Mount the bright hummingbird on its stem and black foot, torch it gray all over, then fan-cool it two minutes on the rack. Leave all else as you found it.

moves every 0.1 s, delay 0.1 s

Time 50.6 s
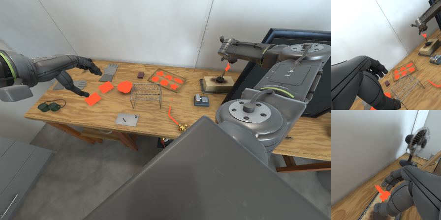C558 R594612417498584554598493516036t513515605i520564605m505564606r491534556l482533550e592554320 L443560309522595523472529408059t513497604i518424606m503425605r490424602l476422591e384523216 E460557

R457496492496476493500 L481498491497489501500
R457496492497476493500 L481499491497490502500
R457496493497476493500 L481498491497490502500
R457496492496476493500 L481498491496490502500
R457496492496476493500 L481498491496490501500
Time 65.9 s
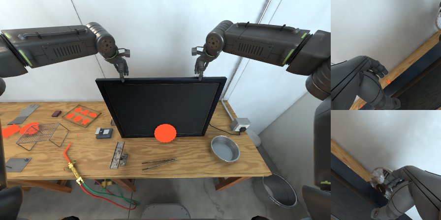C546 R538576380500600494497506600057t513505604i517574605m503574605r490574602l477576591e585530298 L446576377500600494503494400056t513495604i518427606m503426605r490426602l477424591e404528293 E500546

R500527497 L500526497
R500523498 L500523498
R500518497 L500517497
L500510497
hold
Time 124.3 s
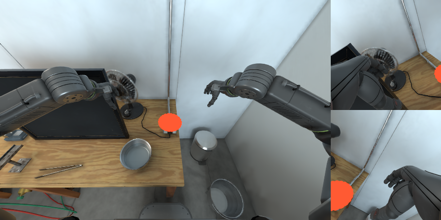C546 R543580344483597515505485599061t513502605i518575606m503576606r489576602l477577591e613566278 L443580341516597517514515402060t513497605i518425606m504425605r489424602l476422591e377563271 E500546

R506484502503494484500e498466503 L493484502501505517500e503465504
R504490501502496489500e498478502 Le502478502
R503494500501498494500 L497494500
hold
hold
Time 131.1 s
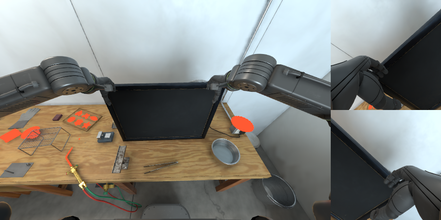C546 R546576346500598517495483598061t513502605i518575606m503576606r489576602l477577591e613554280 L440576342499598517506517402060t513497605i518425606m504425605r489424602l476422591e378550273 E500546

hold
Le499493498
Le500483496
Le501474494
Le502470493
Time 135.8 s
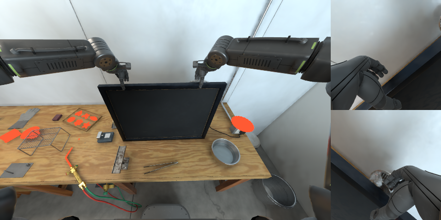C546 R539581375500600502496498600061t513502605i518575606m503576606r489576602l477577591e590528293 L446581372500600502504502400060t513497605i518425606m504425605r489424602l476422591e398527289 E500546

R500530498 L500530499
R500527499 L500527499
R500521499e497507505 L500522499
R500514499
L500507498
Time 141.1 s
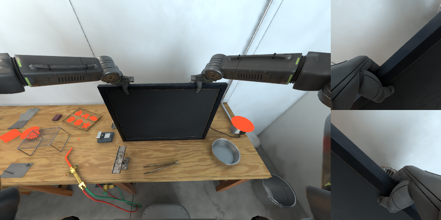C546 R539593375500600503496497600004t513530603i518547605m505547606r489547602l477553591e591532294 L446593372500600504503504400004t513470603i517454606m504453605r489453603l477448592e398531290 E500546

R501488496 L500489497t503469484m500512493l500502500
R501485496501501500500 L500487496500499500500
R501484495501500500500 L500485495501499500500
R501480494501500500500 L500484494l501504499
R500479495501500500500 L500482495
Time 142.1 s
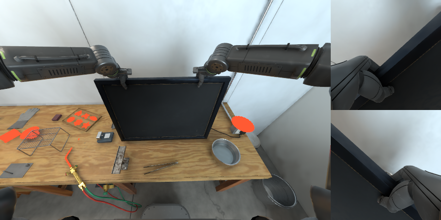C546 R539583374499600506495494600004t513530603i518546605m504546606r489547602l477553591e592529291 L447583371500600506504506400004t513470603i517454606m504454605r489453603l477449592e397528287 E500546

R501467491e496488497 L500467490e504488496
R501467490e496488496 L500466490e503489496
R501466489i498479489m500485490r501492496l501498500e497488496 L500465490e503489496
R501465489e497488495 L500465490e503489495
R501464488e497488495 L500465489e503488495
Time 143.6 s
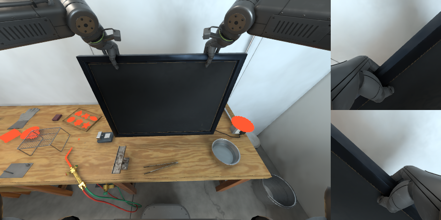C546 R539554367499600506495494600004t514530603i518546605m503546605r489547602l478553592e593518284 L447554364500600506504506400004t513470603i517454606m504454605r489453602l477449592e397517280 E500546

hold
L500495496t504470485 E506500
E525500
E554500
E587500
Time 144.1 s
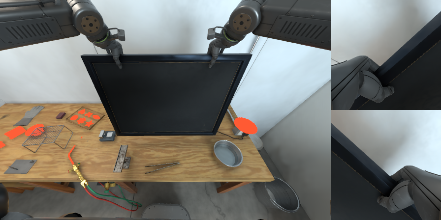C546 R550554363500600506503494600004t514530603i518546605m503546605r489547602l478553592e597518276 L458554368500600506495506400004t513470603i517454606m504454605r489453602l477449592e401517288 E505546

E617500
E641500
E656500
E662500
E659500
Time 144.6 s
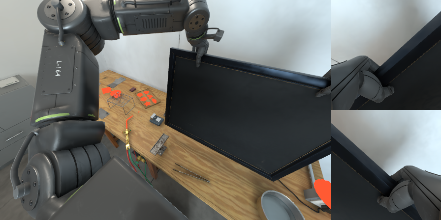C546 R617554308503600505561494579004t514530603i518546605m503546605r489547602l478553592e604518210 L544554365504600504438506421004t513470603i517454606m504454605r489453602l477449592e452517333 E540546

Rt503529486i498480490m501484490l500498499 E646500
E624500
E594500
E559500
hold
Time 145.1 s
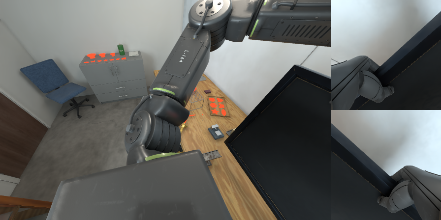C546 R638554215506600502597494523004t513530603i518546605m503546605r489547602l477553591e566518147 L618554305506600501403506478004t513470603i517454606m504454605r489453602l477449592e526517339 E579546

hold
hold
Lr502509496l502504499
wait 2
E499500
E489501
E467501
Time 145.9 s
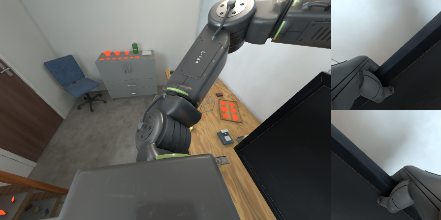C546 R637554205506600502598494517004t513530603i518546605m503546605r489547602l477553591e560518142 L623554297506600501401506485004t513470603i517454606m504454605r489454602l477449592e533517336 E583546

Rr502491496 E437502
E404503
E375505
E354505
E341506
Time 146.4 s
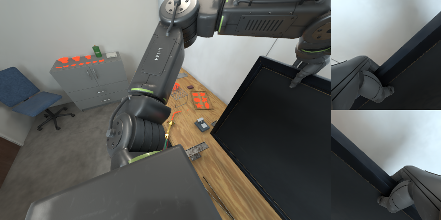C547 R635553264505600504583494555004t513530603i518546605m503546605r490546602l477553591e591517176 L585554342505600503416506446004t513470603i517454606m504454605r489454602l477449592e488517342 E559547

Lt503471486r501508496l501504499 E338506
E344506
E360505
E384504
E416503
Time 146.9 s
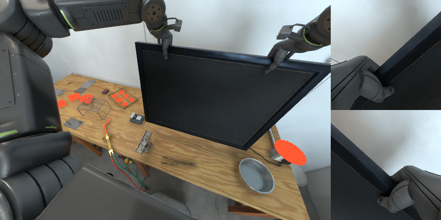C549 R577553349501600506525494597004t513530603i518546605m503546605r491546602l477553591e604517254 L488553373502600505474506404004t513470603i517454606m504454605r489454602l477449592e416517307 E517548

E451501
hold
hold
Rt504529486m501483489l501498500
hold
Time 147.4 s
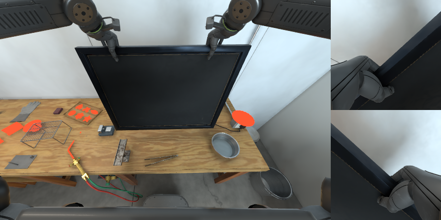C549 R540553367499600506496494600004t513530603i518546605m503546605r491546602l477553591e593517284 L447553365500600506503506400004t513470603i517454606m504454605r489454602l477449592e397516281 E500549

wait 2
B499501500
B494504500
B486511501
B475519501
B466527501
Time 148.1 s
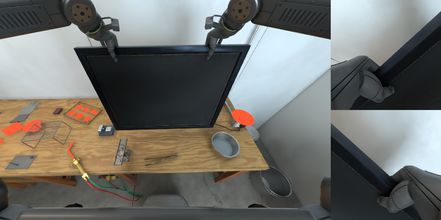C549 R540553367499600506495494600004t514530603i518546605m504546605r491546602l478552592e592516282 L447554364500600505503505400004t513470603i517454606m504454605r489453602l477449592e396516278 E500549

B458532502
B452537502
R497494494 B448540502
B446542502
B447541502
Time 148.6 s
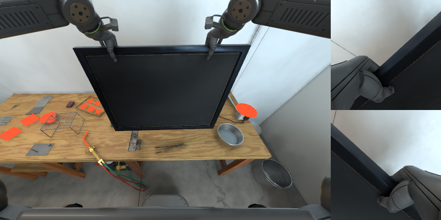C549 R540552367499600506495494600004t514529603i518546605m504546605r491546602l478552592e594516284 L447553364500600506503506400004t513471603i517455605m504454605r489454602l477449592e397516280 E500549

B449539502
L501496498500499501500 B454535502
R502495498499502499500 B460531502
B468525502
B476518501
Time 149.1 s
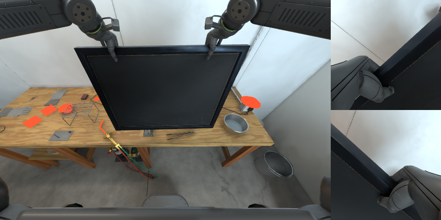C549 R540552368500600506496494600004t514529603i518546605m504546605r491546602l478552592e592517284 L447553365500600506503506400004t513471603i517455605m504454605r489454602l477449592e397517280 E500549

R504497499499501500500 B486510500
Lt504470485m500510494l500505498
B501502500
Ri498482491r500492495 B501505500
R500494496 B500509500
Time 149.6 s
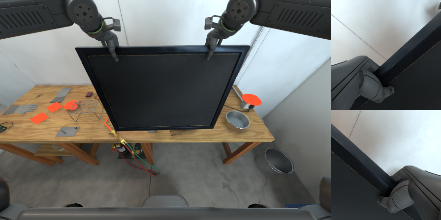C549 R540553368500600506496494600004t513529603i518546605m504546605r491546602l478553592e593517286 L448553365500600506503506400004t513471603i517455605m505454605r489454602l476449591e398516282 E500549

B500512500
B500515501
Rr501493496 B499519501
L499495497 B499522500
B499524499
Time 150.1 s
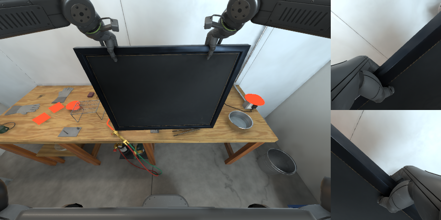C549 R540552367500600506496494600004t514529603i519546605m504546605r490546601l478552592e593516284 L447553364500600506503506400004t513471603i517455605m506454604r489454602l476449591e397516280 E500549

Lm498511494l502505499 B500527500
B500530500
Lm500509495 B500533500
Lm503505497 B499536500
B499539500
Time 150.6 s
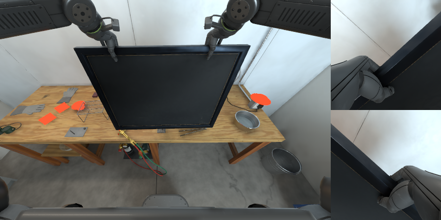C549 R540553367499600506496494600004t514529603i519546605m504546605r490547601l478552592e590516283 L447553364499600506503506400004t513471603i517455605m501454604r489454602l477449592e394516280 E500549

Lm502508496 B499541500
Rr501494497 B499543500
B499546501
B499549500
Lm500509495 B499551500
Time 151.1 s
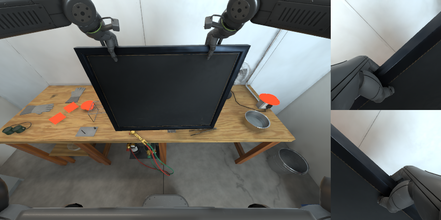C549 R540553367500600506496494600004t514529603i519546605m504546605r490547601l478552592e592516285 L447553365500600506503506400004t513471603i517455605m504454604r489454602l477449592e397516281 E500549

B499553500
B499555501
Lm501508496l501505498 B499557500
B499559500
B499561500
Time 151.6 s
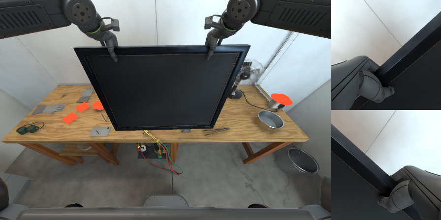C549 R540553367500600506496494600004t514529603i519546605m504546605r490547601l478552592e593516284 L447553364500600506503506400004t513471603i517455605m502454604r489454602l477449592e397516280 E500549

B499563500
B499564500
B499566500
B499567501
B499568500
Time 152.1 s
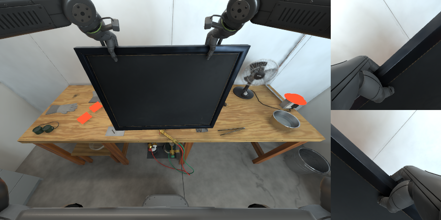C549 R540553367500600506496494600004t514529603i519546605m504546605r490547601l478552592e593516284 L447553365500600506503506400004t513471603i517455605m502454604r489454602l477449591e397516280 E500549

B498569500
Rt504530486m501483488r500495497l501498499 B498570500
B499570501
B499571500
R500495497 B499572500
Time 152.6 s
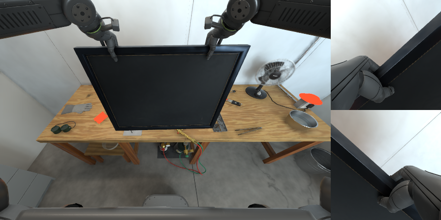C549 R540553367500600506496494600004t514529603i519546605m503546605r490547601l479552591e589516284 L447553365500600506503506400004t513471603i517455605m502454604r489454602l477449591e393516281 E500549

B499572500
B499572500
Rr500496498l500499500 B498572500
B498572500
B499572501
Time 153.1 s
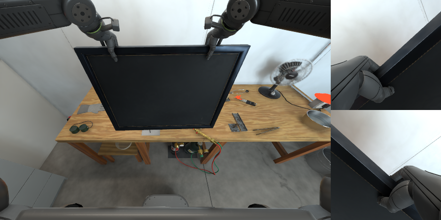C549 R540553367500600506496494600004t514529603i519546605m503546605r490547601l479553591e593516284 L447553364500600506503506400004t513471603i517455605m502454604r489454602l477449591e397516280 E500549

Lt503470485r501507497l500504499 B499572501
B499571500
B498570500
B499570500
B499569500
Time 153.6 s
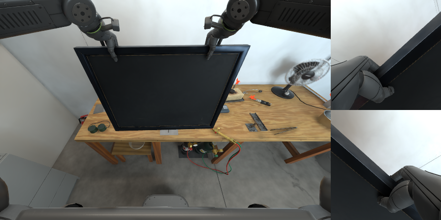C549 R540553367500600506496494600004t514529603i519546605m503546605r489547601l478553591e593516284 L447553365500600506503506400004t512471603i517455605m502454604r489454602l476449591e398516280 E500549

B499568500
B498566500
B499565500
Ri497481490r501496499l500498499 B499563500
B499562500
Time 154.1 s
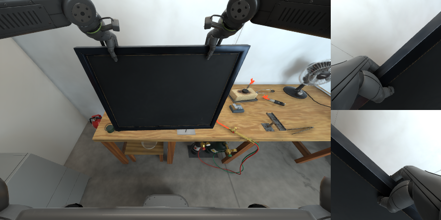C549 R540553367500600506496494600004t514529603i519546605m503546605r489547601l478553591e593516284 L447553364500600506503506400004t512471603i517455605m502454604r489454602l476449592e398516280 E500549

B499561500
B499559500
B499557501
B499554501
B499552500
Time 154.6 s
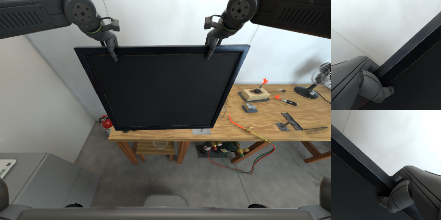C549 R540553367500600506496494600004t514529603i518546605m503546605r490547601l478553591e593516284 L447553365500600506503506400004t512471603i517455605m502454604r489454602l476449592e398516280 E500549

B499550500
B499548500
B499546500
B499543500
Rr500495498l499499500 B499541500
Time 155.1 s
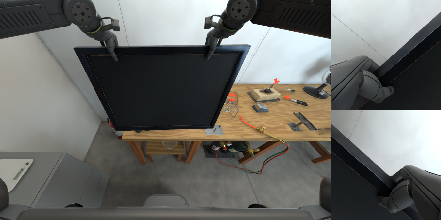C549 R540553367500600506496494600004t514529603i518546605m503546605r490547601l478553591e593516284 L447553365500600506503506400004t512471603i517455605m502454604r489454602l476449592e398516280 E500549

B499538500
B499535500
B500532500
Rl500498500 B500529500
Lm502509496l501505499 B500526500
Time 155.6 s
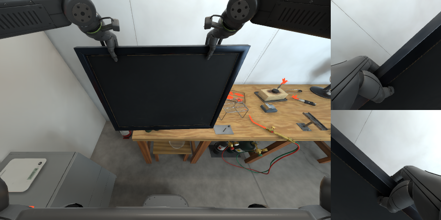C549 R540553367500600506496494600004t514529603i518546605m503546605r489547601l477553591e593516284 L447553365500600506503506400004t512471603i517455605m502454604r489454602l476449592e398516281 E500549

B499523500
B499520500
B500517500
B500514500
B500511500
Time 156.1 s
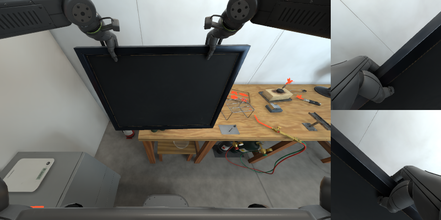C549 R540553367500600506496494600004t513529603i518546605m503546605r489547601l477552591e593516284 L447553365500600506503506400004t512471603i517455605m504454605r489454602l476449592e397516281 E500549

B500508500
Rl500497499 B500505500
hold
Lm500509495l501506498
hold
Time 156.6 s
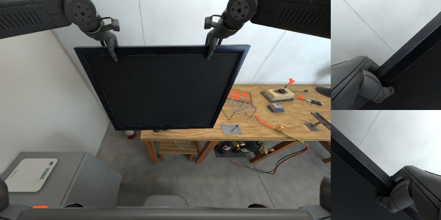C549 R540553367500600506496494600004t513529603i518546605m503546605r489547601l477552591e593516284 L447553365500600506503506400004t512471603i517455605m504454605r489454602l476449592e398516280 E500549

hold
hold
hold
R499499497 L499499497
R500504498 L500504498
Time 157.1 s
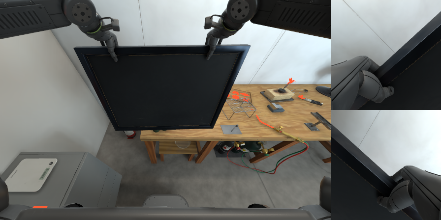C549 R540553367500600506496494600004t513529603i518546605m503545605r489547601l477552591e593516284 L447553365500600506503506400004t512471603i517455605m503454605r489454602l476450592e397516280 E500549

R500511499500501500500 L500511499501499501500
R501517500501501500500 L501517500
R500520500 L501521500
R500522501502500500500 L500523501502499500500
R500523501 L500524500
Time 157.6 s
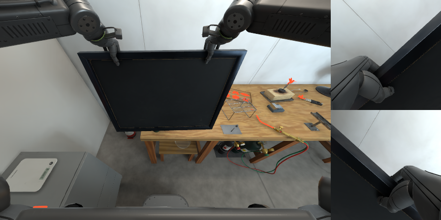C549 R540558368500600507496493600004t513529603i518546605m503545605r489547601l477552591e594519285 L447559366499600507503507400004t512471603i517455605m503454605r489454602l476450592e397519282 E500549

R500523501502501500500e499509507 L500523501502499500500e500509507
R500523500e498509507 L500523500e501508507
R500522500e498508507 L500522500502499501500e502508507
R500520499e497508507 L500520499e502508507
R500518498500501500500e497508507 L500519498e502507507
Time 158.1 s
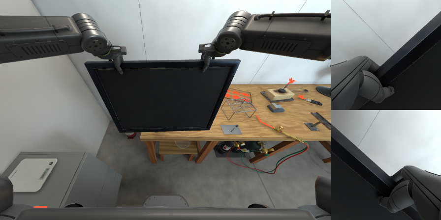C549 R540569370499600509496491599004t513529603i518546605m503545605r489547601l477552591e595523287 L447570367500600509503509400004t512471603i517455605m503455605r489454602l476450592e396522283 E500549

R500516498e497507506 L500517498e502507507
R500515497e498507506 L501515497500499500500e503506506
R500514496e497506506 L501514497e503506506
R500513496e497506506 L501514496e503505506
R500514496e497506506 L500514496r501506497l503506498e503506506
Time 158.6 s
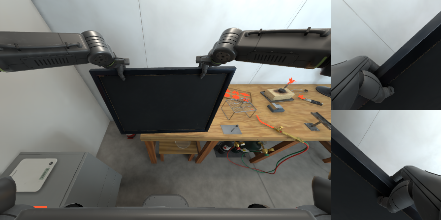C549 R540578371499600510496490599004t513529603i518546605m503545605r489547601l477552591e595526289 L447579368500599510503510401004t512471603i517455605m503455605r489454602l476450592e395526285 E500549

R500514497e497506507 L500514496e504507507
R499511497e496506506 L500511497e503505506
R499507497e496504506 L500508497l502505498e504504506
R500503496e496503504 Le504502505
R500499496e497501503 L501499496
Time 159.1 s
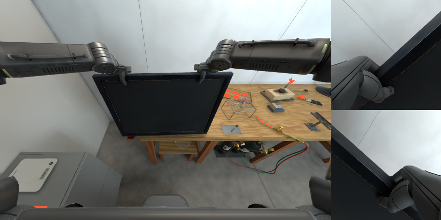C549 R539584371499600509496490599004t513529603i517546605m503545605r489547601l477552591e595528290 L447585368500599510503510401004t512471603i517455605m503455605r489454602l477449592e395528286 E500549

Re496500503 Lt504469485l501504499
hold
hold
hold
R500495497 L500496497
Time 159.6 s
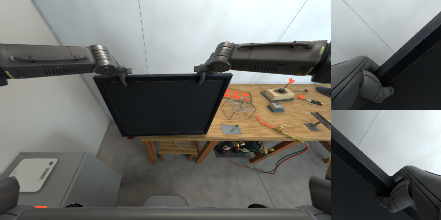C549 R539586371499600510496490599004t513529603i517546605m503545605r489547601l477552591e595528290 L447586368500599510504510401004t512471603i517455605m503454605r489454602l476449592e395528286 E500549

R500497497 L500497497
R500498497 L500499497
R500500497 L500500497
R500501497 L501501497
R500501497 L501501497
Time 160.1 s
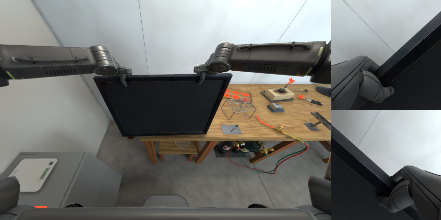C549 R539587371499600510496490599004t513529603i517546605m503545605r489547601l477552591e595529290 L447587368500599510503510401004t512471603i517455605m503454605r489454602l477449592e395529287 E500549

R500501497 L501501497
R499501497 L500502497
R499501497 L500502497
R499501497 L500502497
R500501497 L500501497
